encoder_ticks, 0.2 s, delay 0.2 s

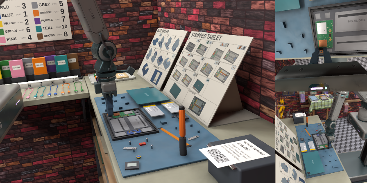R joints -20 44 3 117 5 17 15, 462 187 26, -1 7 -100, 5 -100 -7, 14. Torso joints 571. Base. Camera 406 -747 359, 17 95 -28, 98 -19 -8
1818,2549,2086,3385,2105,2247,2216,14,571,0,0,2048

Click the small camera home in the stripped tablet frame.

1795,2542,2069,3388,2102,2250,2228,14,571,0,0,2048
